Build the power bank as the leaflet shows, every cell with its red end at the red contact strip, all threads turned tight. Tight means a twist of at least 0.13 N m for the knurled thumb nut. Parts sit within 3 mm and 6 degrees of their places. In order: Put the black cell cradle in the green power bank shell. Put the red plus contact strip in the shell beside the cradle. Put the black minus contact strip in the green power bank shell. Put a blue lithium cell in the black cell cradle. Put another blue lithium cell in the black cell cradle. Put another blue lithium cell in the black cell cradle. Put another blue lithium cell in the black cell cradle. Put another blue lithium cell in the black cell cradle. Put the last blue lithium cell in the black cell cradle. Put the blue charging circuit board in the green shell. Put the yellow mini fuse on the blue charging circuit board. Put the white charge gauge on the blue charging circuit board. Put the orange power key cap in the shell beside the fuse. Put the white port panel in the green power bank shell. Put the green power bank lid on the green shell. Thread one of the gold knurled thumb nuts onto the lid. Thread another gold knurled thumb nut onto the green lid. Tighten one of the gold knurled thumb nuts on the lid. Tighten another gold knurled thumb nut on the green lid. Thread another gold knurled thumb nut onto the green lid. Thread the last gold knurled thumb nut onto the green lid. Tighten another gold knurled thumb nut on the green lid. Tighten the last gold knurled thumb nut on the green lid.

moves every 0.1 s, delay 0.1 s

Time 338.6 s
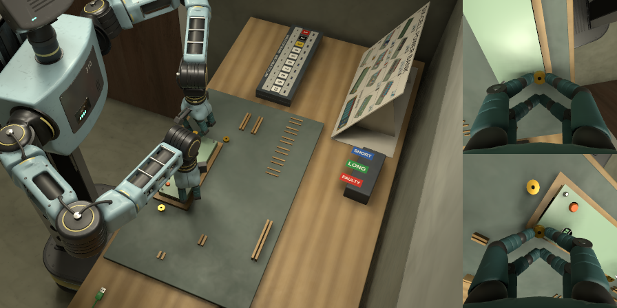C553 R467780435500600500481500598012t517485630i519514631m481505627r481495627e420720375 L471780492500600501419499558012t519514630i519485631m481495628r481505628e466708566

Ri498466479
Rt501516493i499473486m500482489r500519489 Lt499482492i500528485m500519488r500481488
Rt500506498i500490496m500493497r500507497 Lt500494498i500510496m500507497r500493497
Rt500499500i500501500m500501500r500499500 Lt500501500i500499500m500499500r500501500
Rt500497500i500503500m500503500r500497500 Lt500503500i500497500m500497500r500503500
Rt500495500i500504500m500504500r500496500 Lt500504500i500495500m500495500r500505500
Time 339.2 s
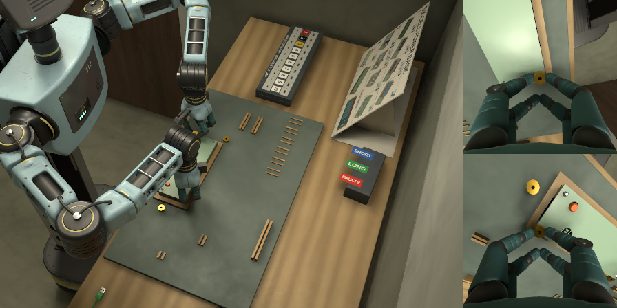C553 R467779435500600500481500598016t517484630i519516631m481506628r481493628e420720375 L471780492500600501419499558016t520516631i519484631m481493628r481506628e466708566

Lt499506500i500494500m500491502r500510502
Rt500499500 Li500496500m500490502r500511502
Rt501500500i500502499m500508501r500493501 Lt499502500i500499500m500491502r500509502
R498498501i500502500m500509502r500492502 L499498501r500506501
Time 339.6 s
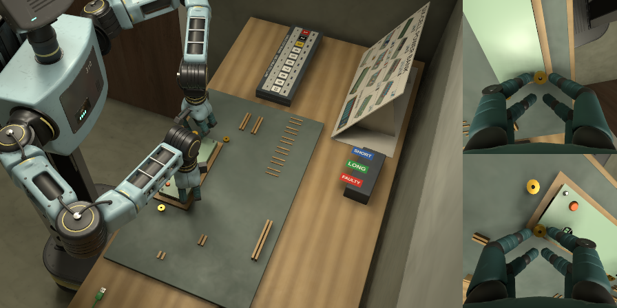C553 R467779435500600500481500598023t517480630i519519631m481510628r481490628e420720375 L472779492500600501419499559027t519522631i519479631m481484630r481516630e466708566

R498490501t501499500m500509502r500492502 L499489501m500496501r500504501
R499483501500498500500t500499501m500506502r500494502 L500481501
R498484501500492500500t500499501 L506483501500496499500
R496491502500484500500m500502501r500497501 L515491502500490500500
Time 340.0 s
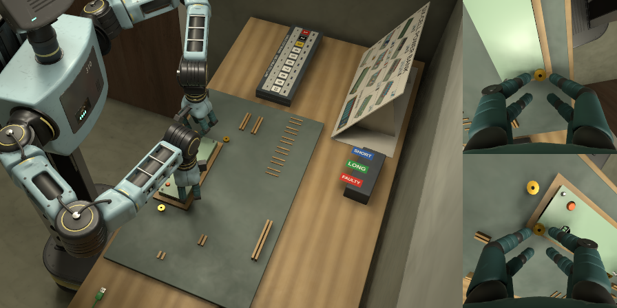C553 R467776435500600500480500598025t518479631i519521631m481519630r481481630e420718375 L472775492500600501419500558026t518521631i519479631m481480631r481520631e466706567

R494497503500471500500 L530497504500480500500
R492499504500460500500 L541500505500473500500
R489500504500450500500m500501500 L544505506500471499500
R487499504500445500500 L539510505500474499500e503504495
